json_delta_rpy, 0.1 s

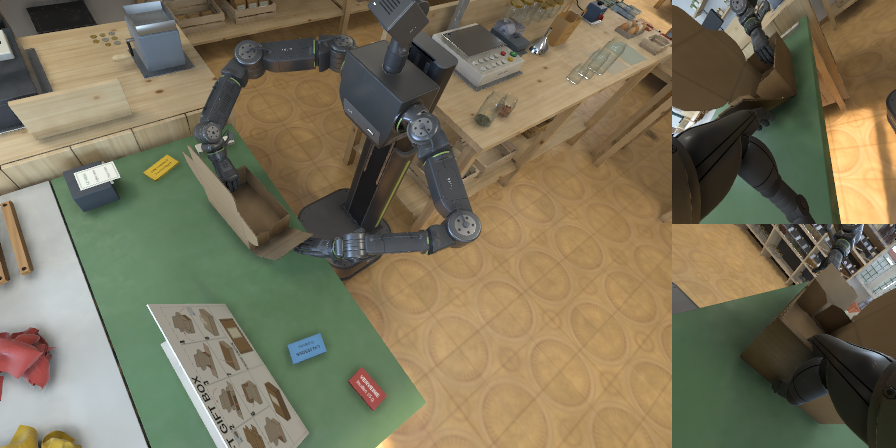R 549 -131 18, 2 0 -100, -10 99 -1, 5, tips 13 33 103, 18 50 104, 4 50 104, -10 51 101, -24 50 92. L 460 270 47, 0 1 -100, -46 89 1, 81, tips 13 31 89, 18 -110 90, 4 -110 91, -11 -111 88, -26 -104 71. Base. Camera 842 604 1036, -43 -34 -84, -79 59 16

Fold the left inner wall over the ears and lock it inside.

{"right": {"grip": 0.00}, "left": {"position": {"x": 4.5, "y": -6.9, "z": 6.6}, "rotation": {"roll": -0.6, "pitch": -0.5, "yaw": -1.9}}}
